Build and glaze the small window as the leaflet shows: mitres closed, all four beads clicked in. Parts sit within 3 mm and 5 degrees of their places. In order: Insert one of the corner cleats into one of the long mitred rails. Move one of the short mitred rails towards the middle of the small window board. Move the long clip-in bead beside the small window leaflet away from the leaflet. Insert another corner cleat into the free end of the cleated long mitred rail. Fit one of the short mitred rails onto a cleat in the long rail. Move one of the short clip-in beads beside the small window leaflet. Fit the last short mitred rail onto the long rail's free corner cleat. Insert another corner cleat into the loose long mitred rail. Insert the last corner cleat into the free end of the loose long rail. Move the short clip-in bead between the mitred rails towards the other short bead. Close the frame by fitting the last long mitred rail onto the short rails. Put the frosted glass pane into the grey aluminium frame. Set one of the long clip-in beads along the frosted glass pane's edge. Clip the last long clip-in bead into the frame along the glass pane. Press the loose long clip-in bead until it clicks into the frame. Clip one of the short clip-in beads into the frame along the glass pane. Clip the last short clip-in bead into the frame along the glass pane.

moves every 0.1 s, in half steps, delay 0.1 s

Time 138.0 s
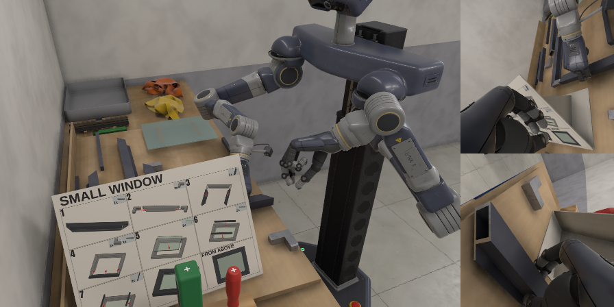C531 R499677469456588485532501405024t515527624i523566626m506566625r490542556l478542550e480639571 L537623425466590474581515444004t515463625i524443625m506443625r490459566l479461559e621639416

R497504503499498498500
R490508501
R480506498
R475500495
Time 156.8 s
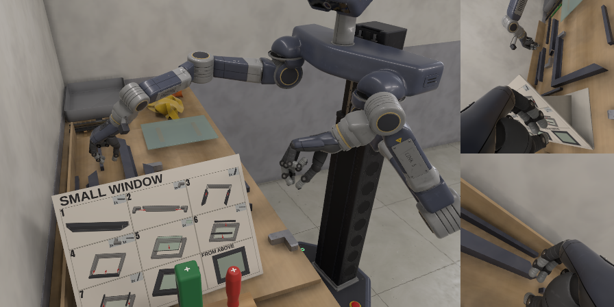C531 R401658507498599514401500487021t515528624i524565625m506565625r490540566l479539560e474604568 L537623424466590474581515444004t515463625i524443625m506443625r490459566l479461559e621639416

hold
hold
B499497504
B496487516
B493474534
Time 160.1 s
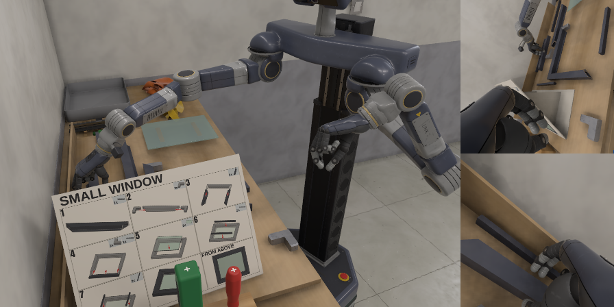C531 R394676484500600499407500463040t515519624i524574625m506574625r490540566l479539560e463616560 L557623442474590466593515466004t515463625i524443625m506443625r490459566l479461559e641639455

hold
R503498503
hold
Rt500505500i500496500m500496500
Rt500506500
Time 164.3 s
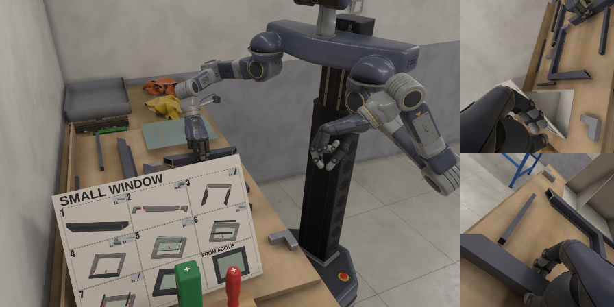C531 R473676543500600500532500405024t515528624i523567625m506567625r490542556l478542551e481632641 L557623442474590466593515466004t515463625i524443625m506443625r490459566l479461559e641639455

R486510496496496495500
R478508492
R472500492
R471500493
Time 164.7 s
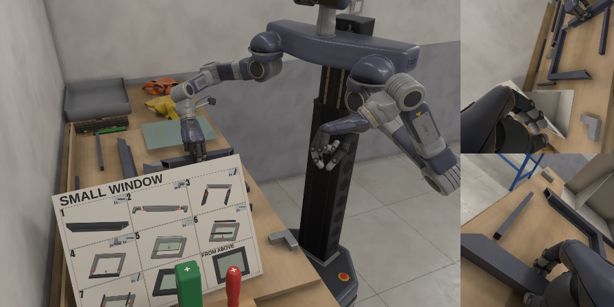C531 R470678541502600498534498406024t516528624i523567625m506567625r490542556l478542551e480634639 L557623442474590466593515466004t515463625i524443625m506443625r490459566l479461559e641639455

R472500492
R472500492e484494484
R474500493e486492486
R478500495e489494491
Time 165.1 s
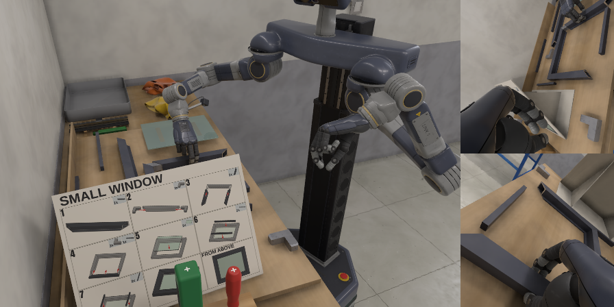C531 R463678539502600499534498406024t515528624i523567625m506567625r490542556l478542551e476633635 L557623442473590466593515466004t515463625i524443625m506443625r490459566l479461559e641639455

R482500494
R482500494
R482500497
R482500497t501527490i499485495r500501499
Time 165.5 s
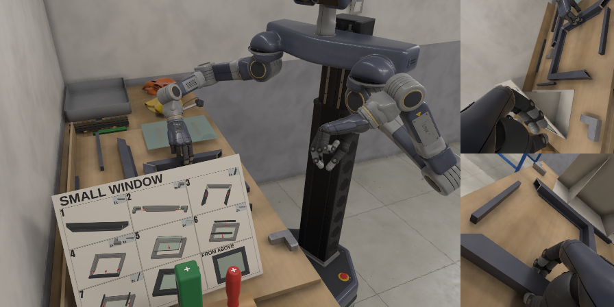C531 R459678537502600498534498406024t516528624i523567625m506567625r490542556l478542551e475632633 L557623442473590466593515466004t515463625i524443625m506443625r490459566l479461559e641639455

R483500496
R492500496
R497500500
hold
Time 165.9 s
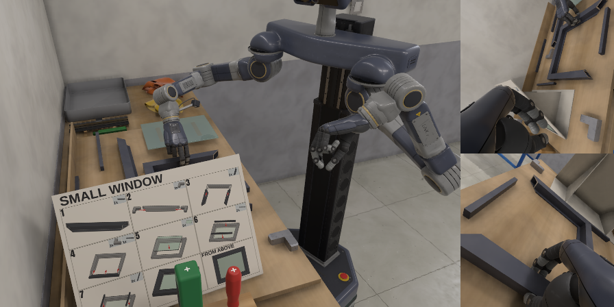C531 R456678537502600499534498406024t515528624i524567625m506567625r490543555l478542551e473632631 L557623442474590466593515466004t515463625i524443625m506443625r490459566l479461559e641639455

hold
Rt501521493i498489497m499489496
Rt500507498i499496499m500496499
Rt500499500i500501500m500501500
Rt500498500i501502500m500502500
Rt500497500i500503500m500503500
Rt500497500i500504500m500504500
Rt500489500i500510500m500510500r500499504l501498502
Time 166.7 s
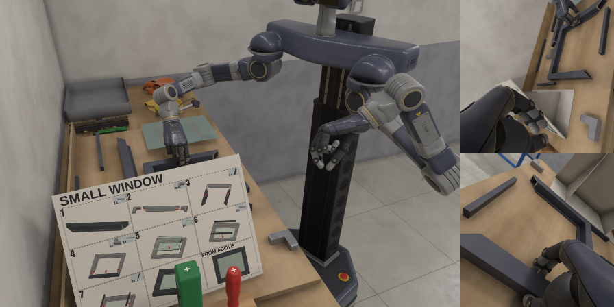C531 R456678537502600498534498406029t515525624i524570625m506569625r490543555l478542551e473632631 L557623442474590466593515466004t515463625i524443625m506443625r490459566l479461559e641639455

Rt500491500i500507500m500508500l500499503
Ri500505500r500498507l501498506
Rr500499503l500499503
Rr500500502l501498503
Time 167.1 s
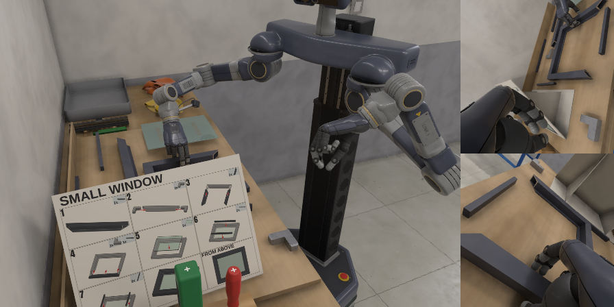C531 R456678537502600498534498406047t515516624i524578625m506578625r490541560l478540554e473632631 L557623442474590466593515466004t515463625i524443625m506443625r490459566l479461559e641639455

Rr500500502l500499503
Rr500500503
hold
Rr500500502
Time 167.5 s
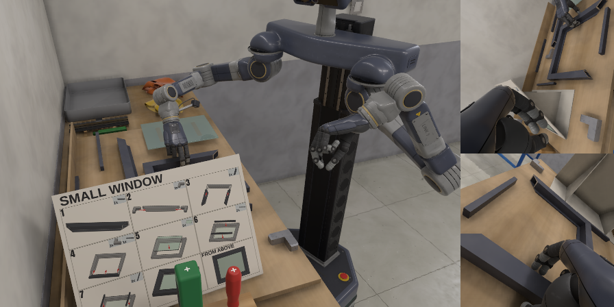C531 R456678537502600498534498406048t515515624i524578625m506578625r490541564l478539559e473632631 L557623442474590466593515466004t515463625i524443625m506443625r490459566l479461559e641639455

R501494502
R501472502
R498446501500502503500
R481436503501518507500e493460511
R461438504499536511500e499454517
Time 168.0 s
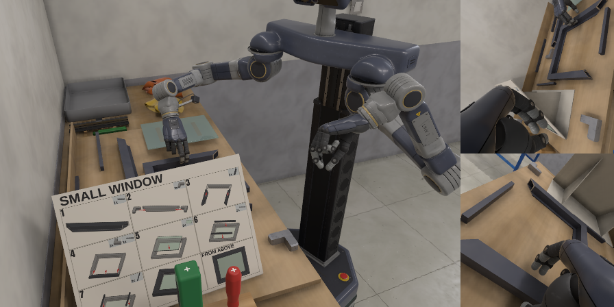C531 R456672537501600498533498406048t515515624i524578625m506578625r490541565l478539559e473630632 L557623442474590466593515466004t515463625i524443625m506443625r490459566l479461559e641639455

R446456504500552516500e504456520
R434474503501562520500e503458516
R430486501502566522500e495458504
R430492501504566520500e487460490
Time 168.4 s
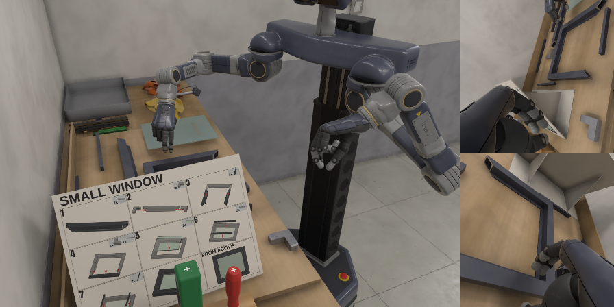C531 R443662537489599501497500400048t515515624i524578625m506578625r490541565l478539559e473620635 L557623442474590466593515466004t515463625i524443625m506443625r490459566l479461559e641639455

R430498501507566520500e476462471
R429504499510566521500e466466453 Le499500498
R428510498513566518500
R426514496514566517500
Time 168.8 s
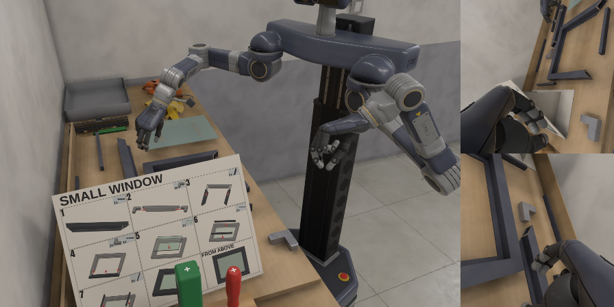C531 R427662537478597514449501414048t515515624i524578625m506578625r490541565l478539559e468611630 L557623442474590466593515466004t515463625i524443625m506443625r490459566l479461559e641639455

R425518498517566517500
R428520498517562514500e463496393
R442518499516552510500e474498410
R459514501512538508500e484502428
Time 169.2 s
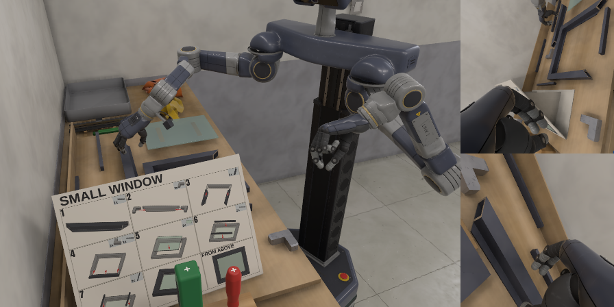C531 R411665537480592535414501449048t515515624i524578625m506579625r490541565l478539559e459610610 L557623442474590466593515466004t515463625i524443625m506443625r490459566l479461559e641639455

R481508503507520505500
R495502504
hold
hold
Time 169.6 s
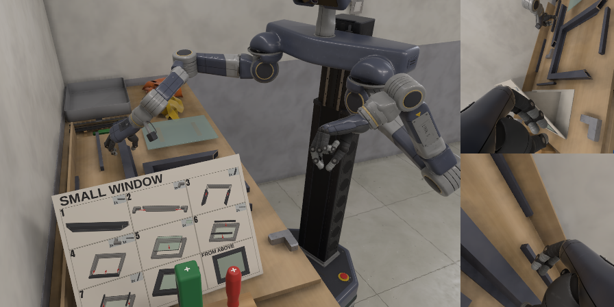C531 R405667537484589543406500465048t515515624i524578625m506579625r490541565l478539559e457610601 L557623442474590466593515466004t515463625i524443625m506443625r490459566l479461559e641639455

hold
hold
hold
R503500500
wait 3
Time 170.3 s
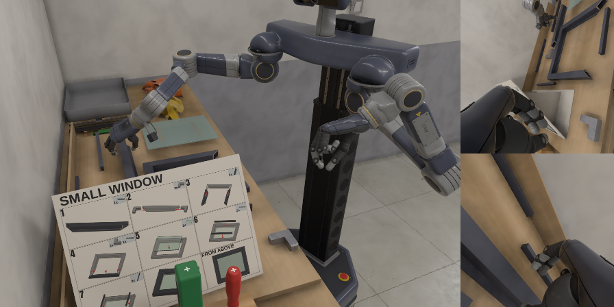C531 R405667537483589543406500465048t515515624i524578625m506579625r490541565l478539559e457610600 L557623442474590466593515466004t515463625i524443625m506443625r490459566l479461559e641639455

R501522502503502500500
R501544502
R503550500
R501544502
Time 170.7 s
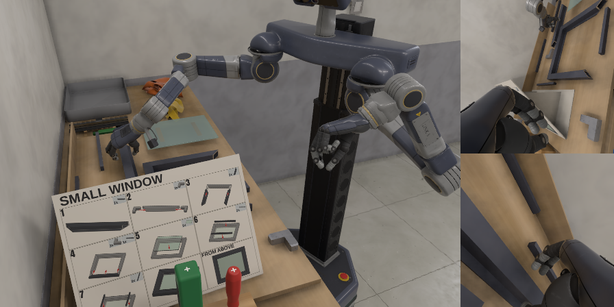C531 R405674537484588545406500466048t515515624i524578625m506579625r490541565l478539559e457613599 L557623442474590466593515466004t515463625i524443625m506443625r490459566l479461559e641639455

R501526502
hold
hold
hold
hold
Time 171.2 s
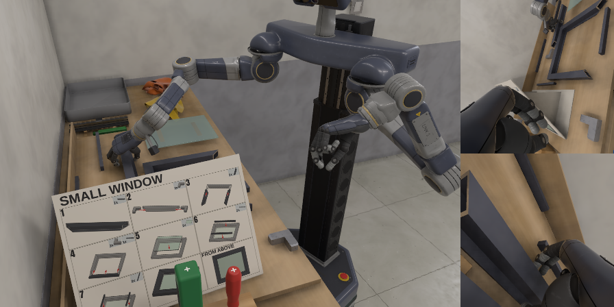C531 R405678537484588545406500466048t515515624i524578625m506579625r490541565l478539559e457617599 L557623442474590466593515466004t515463625i524443625m506443625r490459566l479461559e641639455

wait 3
Rt500505500i500495500m500495500
hold
Ri500495500m500495500
Rt500504500i500495500m500495500
Ri500495500m500495500
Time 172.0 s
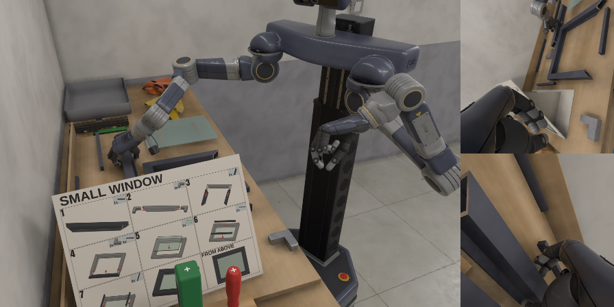C531 R405678537484588544406500466038t515520624i524573625m506573625r490541565l478539559e457616599 L557623442474590466593515466004t515463625i524443625m506443625r490459566l479461559e641639455

Rt500503500i500495500m500495500
Rt500504500i500495500m500495500
Ri500495500m500495500
Rt499504500i499500500m500499500
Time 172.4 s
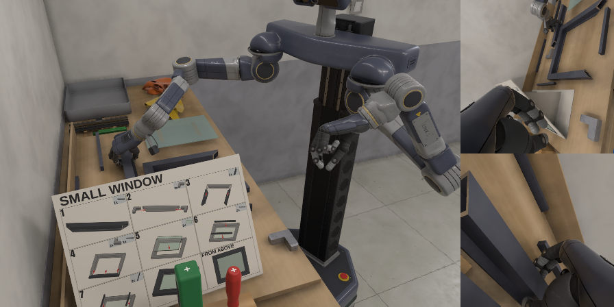C531 R405678537484588544406500465030t516523624i524568625m506568625r490541565l478539559e457616599 L557623442474590466593515466004t515463625i524443625m506443625r490459566l479461559e641639455

Rt500504499i500498499m500498499
R503498503t501515496i499493498m500493497r500500498l501501499
Rt502525492i499486496m499487495r500500497l501501497
Rt502528490i498485495m499485494
Ri498485495m499485494r500500497
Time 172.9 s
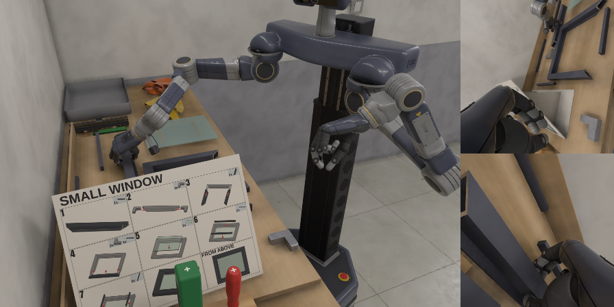C531 R405678537484588544406500465025t516526624i524566625m506566625r490541564l479539558e457616599 L557623442474590466593515466004t515463625i524443625m506443625r490459566l479461559e641639455

Rt503528490r500500497l500500498
Rl500500498
R487498500r500500497l500500498
R466496497500504500500l500501498e498496478
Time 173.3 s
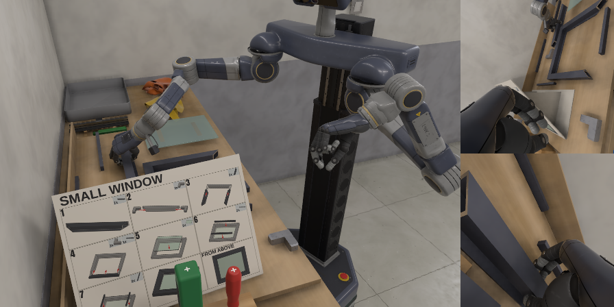C531 R405678537484588545406500465024t515526624i524565625m506565625r490541560l479540555e457616599 L557623442474590466593515466004t515463625i524443625m506443625r490459566l479461559e641639455

R463496497r500501497l500501498e497496474
R480498498
hold
Rt502528490r499501499l500501499
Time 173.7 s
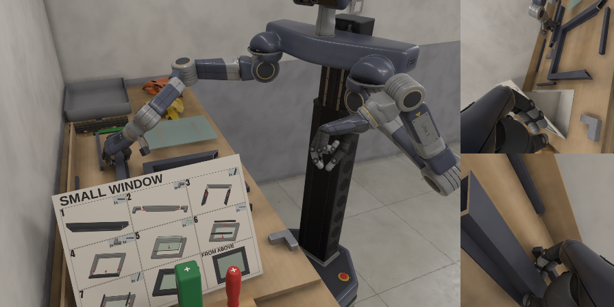C531 R399678536485588545406501467024t516526624i524565625m506565625r491541557l479541552e457616595 L557623442474590466593515466004t515463625i524443625m506443625r490459566l479461559e641639455

hold
hold
R500498503
R498500501502498499500
hold
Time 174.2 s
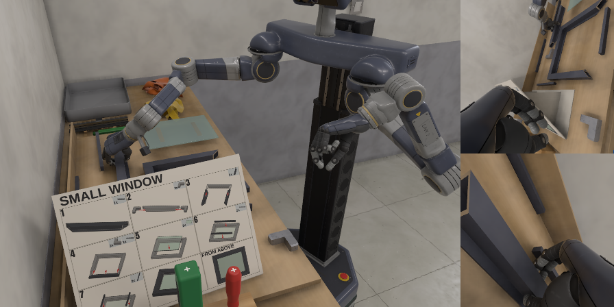C531 R399678536485588545406500467024t516526624i524565625m506565625r490542557l478542552e457616595 L557623442474590466593515466004t515463625i524443625m506443625r490459566l479461559e641639455

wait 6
Rt500515496i499492498m500493497
Rt501500500i500499500m500499500
Rt500498500i500502500m500501500
Rt500498500i500503500m500503500
Rt500497500i500504500m500504500
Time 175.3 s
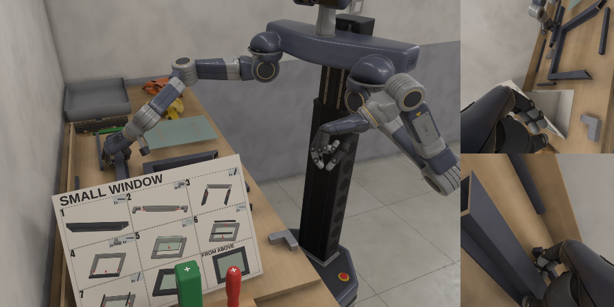C531 R399678536485588545406501466028t516524624i524567625m506567625r490542557l478542552e457616595 L557623442474590466593515466004t515463625i524443625m506443625r490459566l479461559e641639455

Rt500494500i500506500m500507500r500500502l500499501
Rt500495500r500499504l501498503
Rt499498500l500499503
Ri500502500r501497504l501499505
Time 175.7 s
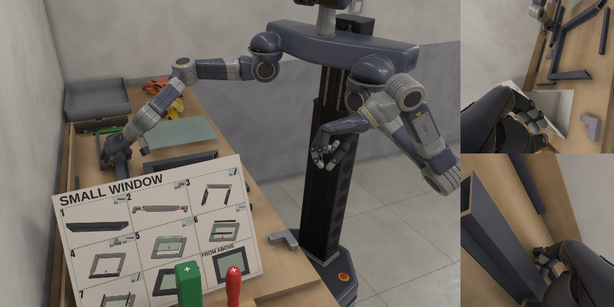C531 R399678536485588545406501466039t516519624i524573625m506573625r490541559l478540554e457616595 L557623442474590466593515466004t515463625i524443625m506443625r490459566l479461559e641639455

Rr500498504
Rl501499504
Rr500500502l500500502
Rr500500502l500500502
Rl500500501
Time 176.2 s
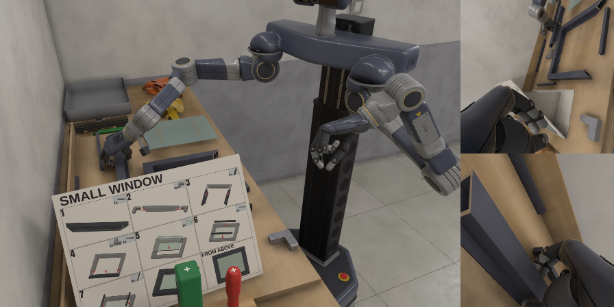C531 R399678536485588545406501466040t515519624i524574625m506574625r490539564l479539559e457616595 L557623442474590466593515466004t515463625i524443625m506443625r490459566l479461559e641639455

Rr500501501
R501486502t500499500m500501500r500501501
R501462502
R506442492499494498500
R511432475496480498500e499466508
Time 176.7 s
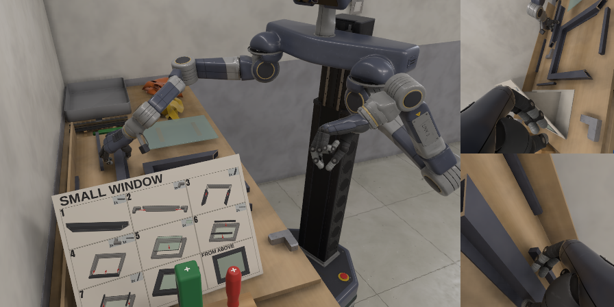C531 R399675536485588545406501466040t515519624i524574625m506575625r490540566l479539560e457615596 L557623442474590466593515466004t515463625i524443625m506443625r490459566l479461559e641639455

R517440455493464495500e499470511
R523458434491448492500e499488508
R527476423489440493500e499500508
R525486421489438493500e499506498
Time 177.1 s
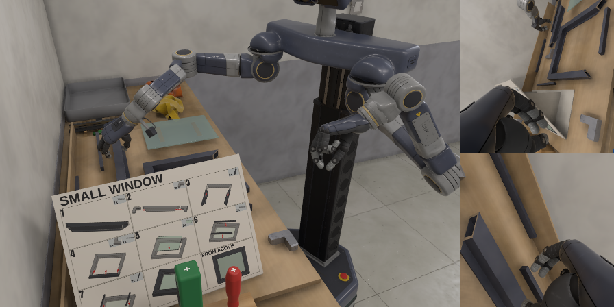C531 R402663525477590536418502443041t515518624i524574625m506575625r490540566l479539560e457609598 L558623442473590466593515466004t515463625i524443625m506443625r490459566l479461559e641639455

R524492420489438491500
R524500420490438488500
R524506420493436488500
R524512417494436487500
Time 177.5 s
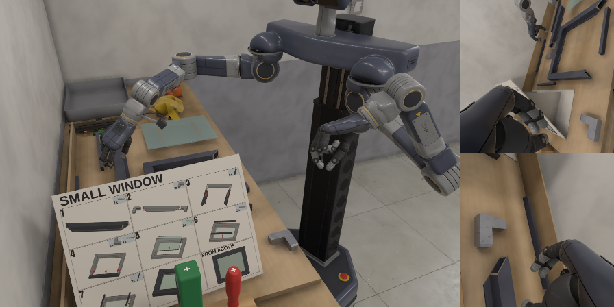C531 R407661507471594517453502412041t515518624i524574625m506575625r490540566l479539560e457612596 L557623442474590466593515466004t515463625i524443625m506443625r490459566l479461559e641639455

R523520418495438488500
R521526422497438487500
R520524434498446488500
R516518447499458493500
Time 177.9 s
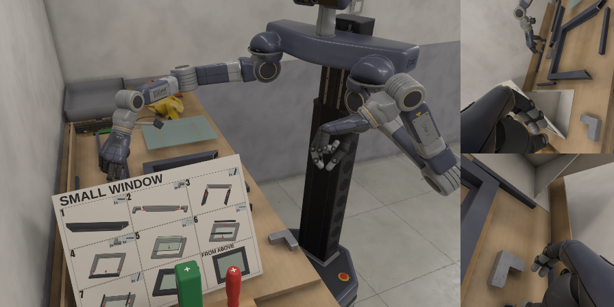C531 R412665488477597502500502400041t515518624i524574625m506575625r490540566l479539560e458620581 L557623442474590466593515466004t515463625i524443625m506443625r490459566l479461559e641639455

R510510468497474497500
R507502489499488498500
hold
hold
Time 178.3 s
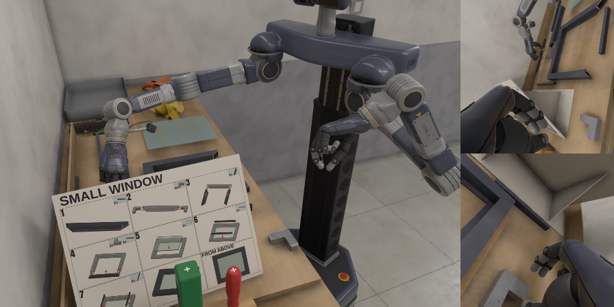C531 R415668479482598497522501402041t515518624i524574625m506575625r490540566l479539560e460621569 L558623442474590466593515466004t515463625i524443625m506443625r490459566l479461559e641639455

hold
hold
R503522503498500501500e501508502
R503544503e504518502
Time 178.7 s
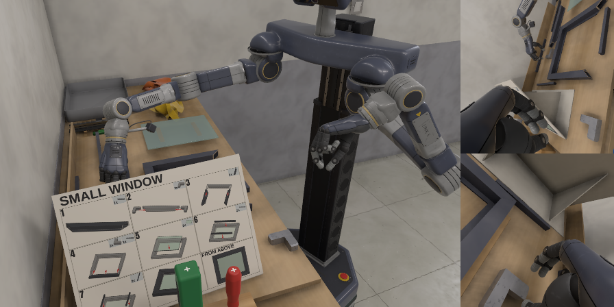C531 R415669480481598497522501402041t515518624i524574625m506575625r490540566l479539560e460621569 L557623442473590466593515466004t515463625i524443625m506443625r490459566l479461559e641639455

R501550504497500500500
R501544504
R501524502
R501506502
